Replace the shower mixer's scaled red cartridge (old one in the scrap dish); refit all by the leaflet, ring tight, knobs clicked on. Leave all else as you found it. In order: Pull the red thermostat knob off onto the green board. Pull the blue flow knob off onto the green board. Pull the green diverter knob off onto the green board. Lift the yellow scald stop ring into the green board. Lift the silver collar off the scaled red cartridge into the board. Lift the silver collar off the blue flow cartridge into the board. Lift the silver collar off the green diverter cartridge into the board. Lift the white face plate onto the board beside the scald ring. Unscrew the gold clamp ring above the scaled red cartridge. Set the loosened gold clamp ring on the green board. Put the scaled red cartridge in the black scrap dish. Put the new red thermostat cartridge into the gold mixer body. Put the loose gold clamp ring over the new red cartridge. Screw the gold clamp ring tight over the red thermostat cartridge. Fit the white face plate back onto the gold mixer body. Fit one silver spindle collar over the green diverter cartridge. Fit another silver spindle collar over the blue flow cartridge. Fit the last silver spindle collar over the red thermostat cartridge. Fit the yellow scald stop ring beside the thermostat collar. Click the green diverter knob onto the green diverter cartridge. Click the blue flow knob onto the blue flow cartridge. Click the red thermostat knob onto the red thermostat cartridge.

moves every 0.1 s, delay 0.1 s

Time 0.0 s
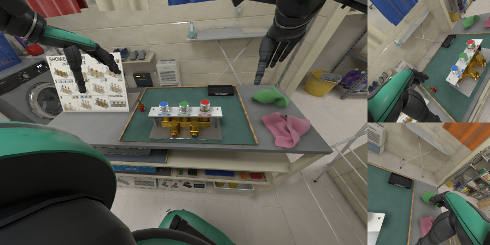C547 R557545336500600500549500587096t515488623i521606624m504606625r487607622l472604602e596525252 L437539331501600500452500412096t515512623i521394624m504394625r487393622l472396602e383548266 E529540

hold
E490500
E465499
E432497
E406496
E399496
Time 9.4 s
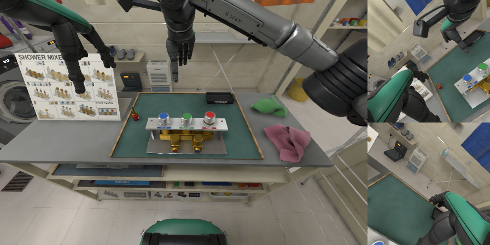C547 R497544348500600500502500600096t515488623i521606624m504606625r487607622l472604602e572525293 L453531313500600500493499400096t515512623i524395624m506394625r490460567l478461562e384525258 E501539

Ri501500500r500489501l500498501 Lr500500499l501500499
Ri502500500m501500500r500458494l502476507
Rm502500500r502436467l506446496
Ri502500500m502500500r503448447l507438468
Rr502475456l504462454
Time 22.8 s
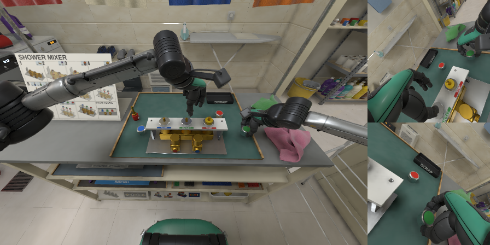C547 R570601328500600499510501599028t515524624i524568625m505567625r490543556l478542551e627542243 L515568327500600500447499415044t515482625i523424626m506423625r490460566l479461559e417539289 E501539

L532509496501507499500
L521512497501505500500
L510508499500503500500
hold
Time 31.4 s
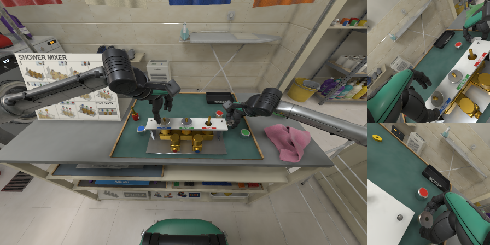C547 R557602341500600501500499600033t515521624i524569625m506569625r490542556l478542551e619549257 L484575327500600499467499406055t515488624i523419625m506418625r490460566l479461559e396542274 E501539

R499510499t501505499i500497499m500498499r500501500 L500521500501501500500t500495500i500505500m500505500
R499509500t500499500i500501500m500501500r500499500 L500520500t500495500
R500506500t499499500m500501500r500499500 L500513500t500495500i500505500m500505500
Rt500499500i500502500m500502500 Lt500496500i500504500m500505500
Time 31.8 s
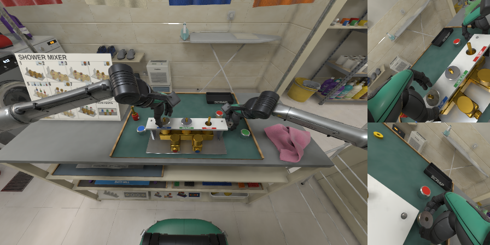C547 R557605341500600500500500600034t515521624i524570626m506570625r490543556l478542551e619550257 L484581327500600500466500406048t515485624i523422625m506422625r490460566l479461559e396545273 E501539

Rt500498500i500502500m500502500 L500500500t500496500i500505500m500505500
R501500499t500495500i500507500m500507500r500500501l500499501 Lt500496500i500504500m500505500
Rt500491500i500510500m500510500r500498503 Lt500496500i500504500m500505500
Rt500494500r500499506l500499504 Lt500501500i500504500m500505500
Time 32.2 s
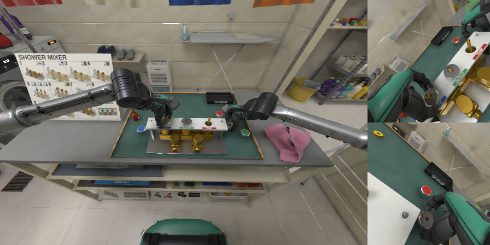C547 R557606341500600500500500600039t515518624i524572626m506572625r490542556l478542551e619550257 L484583327500600500466500406038t515481625i523428625m506427625r490460566l479461559e396546273 E501539

Rr500499504l500499503 Lt500496499i500501500m500501499
Rr500500503l501498506 Lt501488497i500503499m500503498r500500498l500500498
Rr500500502l501499504 Lt501480496i499506499m500506498r500500497
Rl501499504 Lt501481496i499508498m500508498l501500497
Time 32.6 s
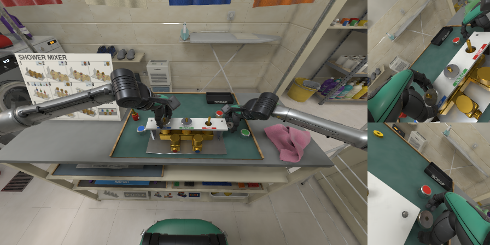C547 R557606341500600500500500600055t515511624i524582625m506582625r490540561l478540555e619550257 L484583327500600500466500406036t515480624i524429625m506429625r490460566l479461559e396545273 E501539

R500498500r500500502 L500498500t501482496i499509498m499509497r500500497
R500497500r500500502l500500502 L500496500t501482496i499510498m499510497r500500497l501499497
R500493500r500500502 L500492500i499509498
R500489500r500500502 L500487500r500500497l500500498e500492502
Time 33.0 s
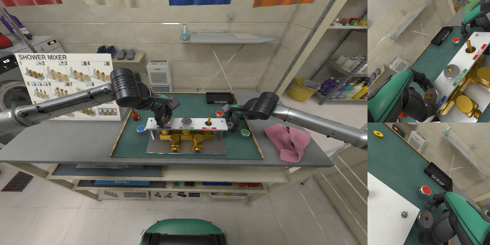C547 R557605341500600500500500600055t515511624i524582625m506582625r490540564l479539559e619550257 L484583327500600500466500406033t515478624i524430625m506430625r491460562l479461556e396545273 E501539

R499484500500499500500 L500482500l500500498
R498479499500497500500 L500478500r499500497l500500498
R493472498500495500500 L495480506500498500500
R487465497500493500500 L488485514500497500500
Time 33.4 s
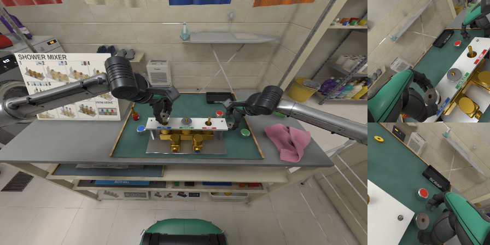C547 R557599341500600500498500600055t515511624i524582625m506582625r490540566l479539560e620548257 L484576327500600500466500406033t515478624i524430625m506430625r490460559l479460553e396542274 E501539

R477462495500491500500 L480497523500495500500r500499499l500499499
R469461492500490500500 L475509530500494500500
R463465490500490500500e489490519 L472520533500494500500
R460469489500490500500 L471525533500494500500r500499499l500499499
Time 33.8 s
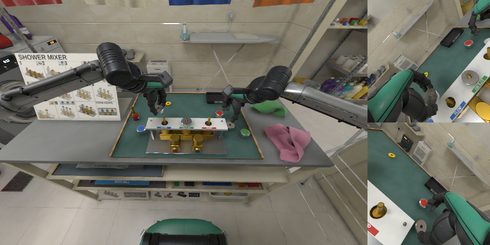C547 R549585339500600500487500599055t515511624i524582625m506582625r490540566l479539560e618545261 L477574335500600500472500404033t515478624i524430625m506430625r490459557l478459552e395541273 E501539

R456475488499490500500 L473529531500493500500
R454479487499491500500 L476533528500493500500
R452484487500491500500 L480536523501494500500m500509497r500499499e500507498
R451488486500490500500 L485537518501494500500e501508499
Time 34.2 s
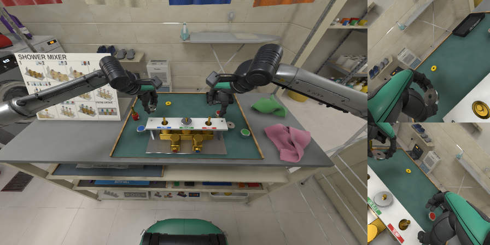C547 R532574334500600500474500596055t515511624i524582625m506582625r490540566l479539560e611542270 L467586348500600499481499402033t515478624i524430625m506430625r490458557l478458551e394545272 E501539

R452494487500490500500 L490532512501495500500
R456499488500491500500 L495526506501496500500
R465506490500493501500 L498516502
R476511492500494501500 L500508500
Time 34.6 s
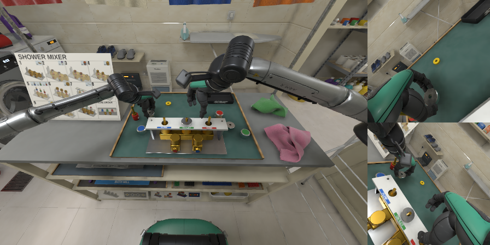C547 R513571329501600500461501592055t515511624i524582625m506582625r490540566l479539560e601542280 L462599354500600500488500401033t515478624i524430625m506430625r490458556l478458551e395548271 E501539

R487511496
R495506498
R499502499
hold
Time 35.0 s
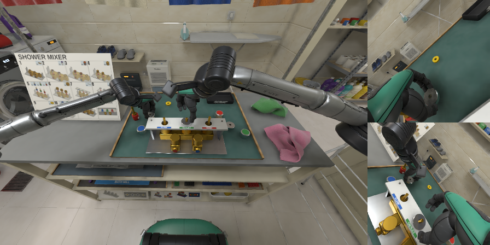C547 R506575327500600500456500590055t515511624i524582625m506582625r490540566l479539560e597544282 L462601354500600500488500401033t515478624i524430625m506430625r490458556l478458551e395549271 E501539

hold
hold
R500501500
R500508500500499500500 L500503499
R500516500t500503500i500497500m500497500 L500508499t501486497i499507498m500507498
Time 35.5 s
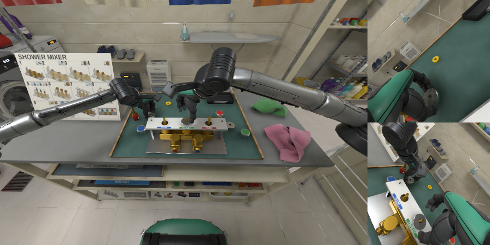C547 R506575327500600500456500590055t515511624i524582625m506582625r490540566l479539560e597544282 L462601354500600501488501401033t515478624i524430625m506430625r490458556l478458551e395549271 E501539

R501521500t500505500i500495500m500495500 L500511499499499500500t500495499i500502499m500502499
R500520500t500505500m500495500 L500509499t500501500i500499500m500499500
R500513500t500504500i500495500m500495500 L500505499t500501500i500499500m500499500
R500504500501500500500t500504500i500495500m500495500 Lt500502500i500498500m500498500
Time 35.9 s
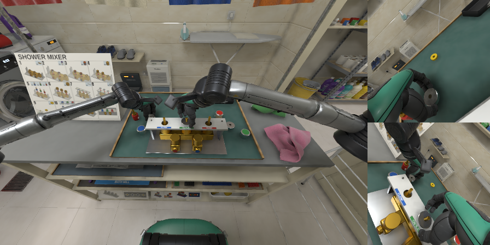C547 R506582327500600499456501590047t515515625i524578626m506578625r490540566l479539560e598547281 L462604354500600500489500401035t515479624i524429625m506429625r490458556l478458551e395551271 E501539

Rt500504500i500494500m500495500 Lt500502500i500497500m500498500
Rt500504500i500494500m500495500 Lt500505500i500494500m500494500r500501501l500501501
Rt500504500i500494500m500495500 Lt500508500i500491500m500491500r500503503
Rt499500500i500499500m500495500 Lt500506500r500502506l501502505
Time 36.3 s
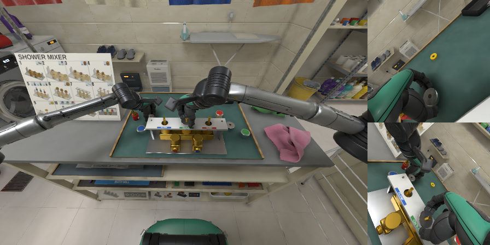C547 R506584327500600500456500590036t515519625i524571626m506571625r490540566l479539560e598548281 L462605353500600500489500401044t515483624i524424625m506424625r490458556l478459551e395551271 E501539

Rt500501500i499498500m500499500 Ll501501504
Rt501509499i499496499m500497499r500500499l500500499
Rt501516497i499492498m500495498r500500497l501500497 Lr500500502l500501504
Lr500500502l500501504
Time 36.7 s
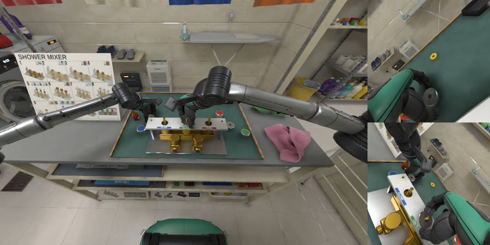C547 R506583327500600500456500590034t515520625i524570626m506569626r490540565l478539559e598548281 L462605353500600500489500401055t515488624i524419625m506418625r490460562l479460556e395551271 E501539

R500498500t501515497i499491498m500493498r500500497 L500498500r500500502l500501503
R500496500t501515497r500500497l501500497 L500496500r500500502
R500491500m499492498 L500492500r500500502
R500487499t501516497i499491498r500500497 L500489500t500501500i500499500m500499500
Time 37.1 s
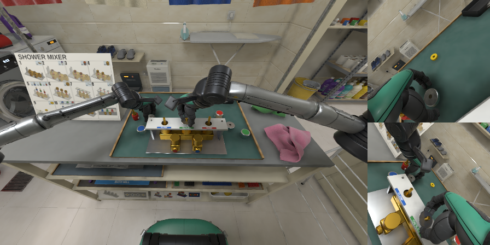C547 R506583327500600500456500590033t515521625i524569626m507569625r490540562l479539556e598547281 L462604353500600500489500401055t515488624i524419625m506418625r490460564l478461559e395551271 E501539

R500481499r500500497l500500498 L501483499t500506500i500493500m500494500
R500477500m500493497l500500498 L503477498t500509500i500491500m500492500
R504474499500502500500t502517496r499501498 L508469495500499500500m500493500
R511471497500504500500l500501498 L515461491500498500500
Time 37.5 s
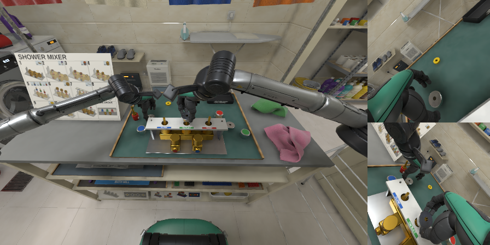C547 R506575327500600500456500590033t515521625i524569625m506568625r491540558l479539553e598545282 L463597353500600500489500401068t515494624i524411625m506412625r490460566l478461559e395549271 E501539

R525473494500506500500 L525458485500497500500e508486511
R539478491500508500500r500501499 L533460480e513486515
R549489488499509500500t501517496i498490498r500501499l500501499 L539466477500498500500e517488518
R552500487499509500500t501519495i498489497m500492497 L543472475500497500500
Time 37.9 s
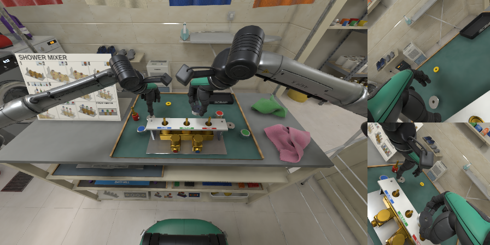C547 R515566325500600501463499593033t515521624i524569626m506568625r490541557l479540552e604540278 L471583348500600500492500400072t515497624i524410625m506410625r490460566l478461559e398544275 E501539

R552510488499509499500t501520495r500501499 L545479473499497500500
R551517488500509499500r500501499l500501500 L546482472499498500500
R548524489500509500500 L545487473499498501500
R544530489499509500500r500501499 L543492474500498501500e534495519
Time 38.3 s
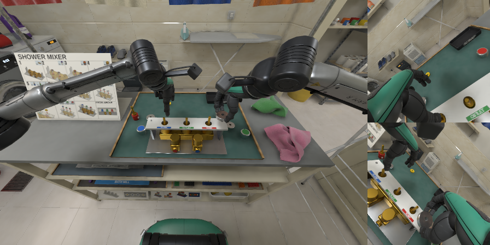C547 R538570320500600501476499597032t515521624i524569625m506568625r490542556l478541551e618540262 L491572336501600500496500400073t515497624i524410625m506410625r490460566l478461559e407541283 E501539

R539537491499509500500 L537498478500498500500e530496515
R533542492500510500500 L527503483
R524546493500509499500 L516505490
R517545495500508499500
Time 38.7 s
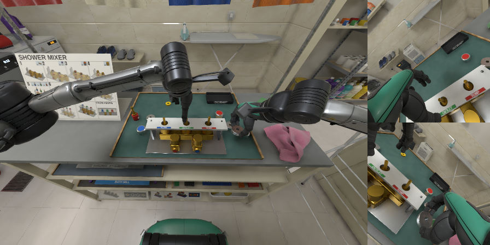C547 R551583317500600500487500599032t515521624i524569625m506568625r490543556l478542551e626540245 L503572328500600500499500400073t515497624i524410625m506410625r490460566l478461559e419541290 E501539

R510540497500507500500
R505531499500506500500
R502519499
L500500499500499500500
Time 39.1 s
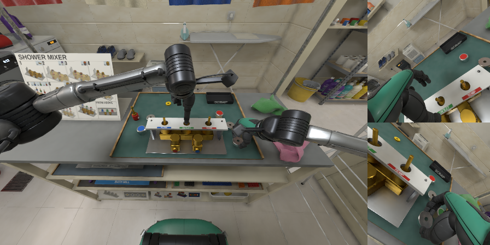C547 R557599315500600500498500600032t515521624i524569625m506568625r490543556l478542551e627543241 L505572327500600500499500400073t515497624i524410625m506410625r490460566l478461559e421541290 E501539

hold
L500500499500500500500
hold
hold
R500503500 L500508500
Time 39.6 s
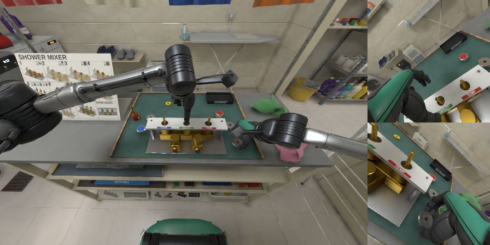C547 R557601315500600500498500600032t515521624i524569625m506568625r490543556l478542551e627543242 L505572327500600500499500400073t515497624i524410625m506410625r490460566l478461559e421541290 E501539

R500508500500501501500t501515497i499492498m500494498 L500517500
R499510500t500505499i500497499m500498499 L500525499
R499509500t500499500i500501500m500501500 L500526499t500496500i500504500m500503500
R500505499t500499500i500501500m500501500 L500525499t500494500i500506500m500505500
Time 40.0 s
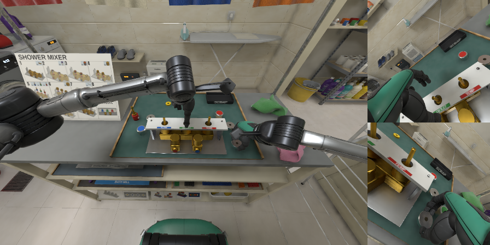C547 R557603315500600500499500600033t515521624i524569625m506568625r490543556l478542551e627544242 L505577327500600500499500400073t515497624i524410625m506410625r490460566l478461559e420544290 E501539

R500502499t500499500i500502500m500502500 L501521499t500494500i500506500m500505500
Rt500498500i500502500m500502500 L500513499t500495500i500506500m500505500
Rt500495500i500507500m500507500r500499501l500499501 Lt500495500i500506500m500505500
Rt500491500i500510500m500511500r500499502l500500503 Lt500495500i500506500m500505500
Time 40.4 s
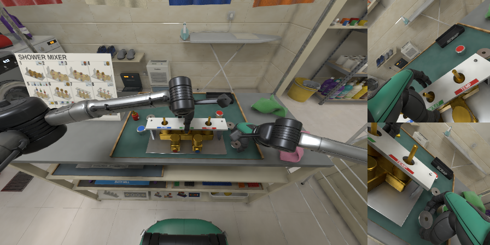C547 R557605315500600500499500600038t515519624i524572625m506571625r490543556l478542551e627544242 L505587327500600500499500400060t515491624i524416625m506415625r490460566l478461559e420548289 E501539

R500500500t500494500r500498506l501498505 Lt500496500i500500501m500505500
Rr500499504l500499503 Lt501500500i500501500m501500500
Rr500497504l501498505 Lt501492500i499504500m500503500
R500499500r500498503 Lt501485499i499509499m500506499r500500497l501499498
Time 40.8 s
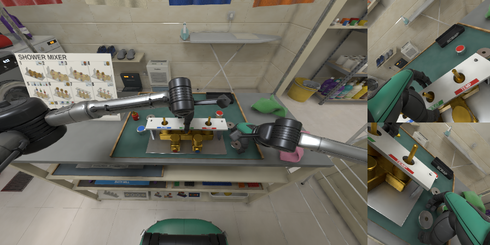C547 R557605315500600500499500600055t515512624i524581625m506582625r490541560l478540555e627545242 L505587327500600500499500400056t515489624i524418626m506419625r490460566l478461559e420548289 E501539

R500497500r500499503l501499503 Lt501477497i499511499m499510498
R500494500r500500502l500500502 L500499500i499511499r500500497l501499497
R500491500r500500502 L500498500t501477496i499512498m500511497r500500497
R500488500r500500502 L500496500i499513498r500500497l500500498
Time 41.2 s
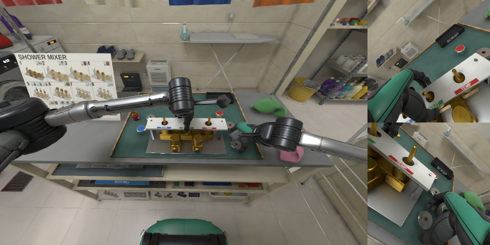C547 R557604315500600500499500600055t515511624i524581625m506582625r490539564l479539559e627544242 L505587327500600500499500400053t515487624i524420625m506419625r490460563l479460557e420548289 E501539

R500486500r500501501 L500494500r500500497l500500498
R500487499r500501501 L500493500r500500497l500500498
L500493500e500493501
L500492500i499512499m499511498r500499498l500499498
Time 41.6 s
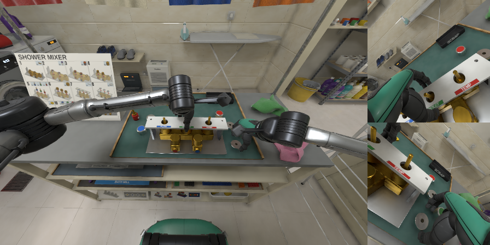C547 R557599315499600500499500600055t515511624i524582625m506582625r490540565l478539560e627543241 L505585327500600500499500400053t515488624i524420625m507420625r490460559l479460554e420547289 E501539

L500491500
L500493499
R500499500 Lr499499499l500499498
L500498500
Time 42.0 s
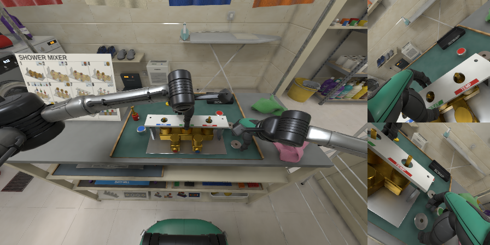C547 R557599315499600500499500600055t515511624i524582625m506582625r490540566l478539560e627543241 L505583327500600500499500400053t515487624i524420626m506420625r491459558l479459552e420545289 E501539

hold
Lr500499499
hold
L500495500
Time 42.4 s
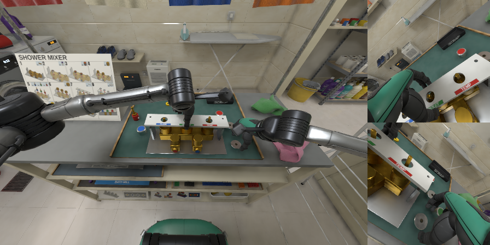C547 R557599315500600500499500600055t515511624i524582625m506582625r490540566l478539560e627543241 L505582327500600500499500400053t515487624i524420626m506420625r490458556l478458551e420545289 E501539

L500489500
L500481500
Rt500499500i500502500m500502500 L500476500
R498493500500503500500t500498500i500503500 L494477509
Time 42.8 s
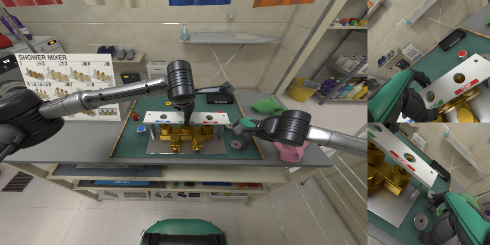C547 R557599315500600500499500600055t515511624i524582625m506582625r490540566l478539560e627543241 L505577327500600500499500400053t515487624i524420626m506420625r490458556l478458551e420544290 E501539

R496484502500507500500m500502500 L487483520
R489475505500512500500 L479495532
R482470507500515499500 L474505539
R474468510500518499500e477507548 L471514542e485503493
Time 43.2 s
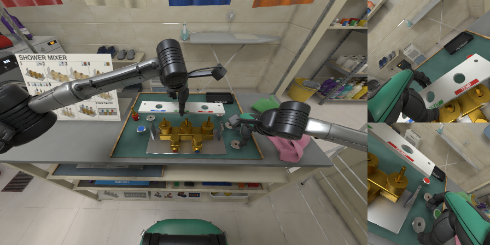C547 R554592316499600500511500599059t514510624i524584625m506584625r490540566l478539560e626544245 L500573336500600499499499400053t515487624i524420626m506420625r490458556l478458551e418541289 E501539

R470468512500519499500 L471517543e487503494
R467470513500520500500 L472520542e490505495
R465473513499519500500e456498555 L473522541e494508496
R464476513499519499500e454486549 L473523541e497507497
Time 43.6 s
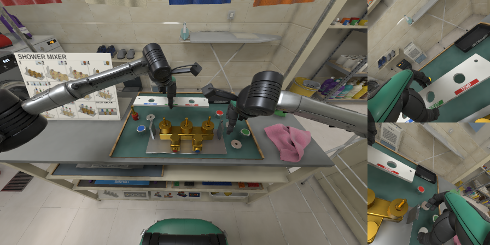C547 R542579321499600500537500593059t515510624i524584625m506584625r490540566l478539560e615546265 L489579353500600499499499400053t515487624i524420626m506420625r490458556l478458551e414542287 E501539

R465480513500517499500e455477542 L473524540
R471487511501514499500e463476530 L473524540502499499500
R479495508500511499500e473481520 L474526539
R488499505500507500500e484488511 L476525537
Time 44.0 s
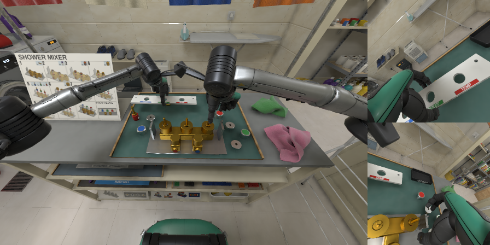C547 R529573326500600500556500583059t515510624i524584625m506584625r490540566l478539560e598539282 L478590369501600499500499400053t515487624i524420626m506420625r490458556l478458551e414546286 E501539

L479526533
L483523526
L488518519
L494511510
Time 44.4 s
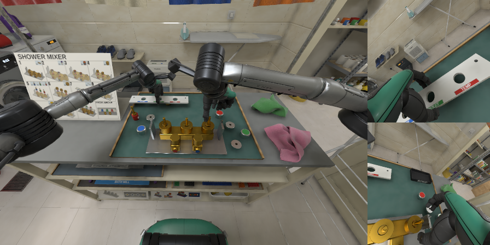C547 R527573327500600500560500580059t515510624i524584625m506584625r490540566l478539560e593536285 L470599382501600500500500400053t515487624i524420626m506420625r490458556l478458551e418549287 E501539

hold
L500500500
hold
hold
R500508499e501497499 L501503500
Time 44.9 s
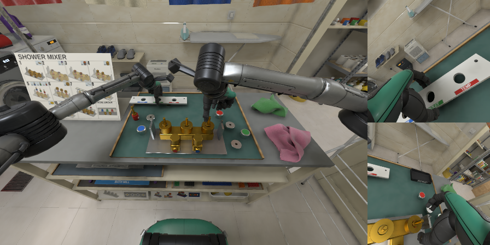C547 R527573327500600500560500580059t515510624i524584625m506584625r490540566l478539560e594536285 L469601384501600500500500400053t515487624i524420626m506420625r490458556l478458551e419550288 E501539

R499517499e502495499 L501507500t501483498i499509499m500508499r500499500
R499522499e502494499 L501510499t500494500i500503500m500503500
R500524499e501494500 L500509499t500501500i500499500m500499500r500501500
R500524499e501493500 L500505500t500501500i500499500r500501500
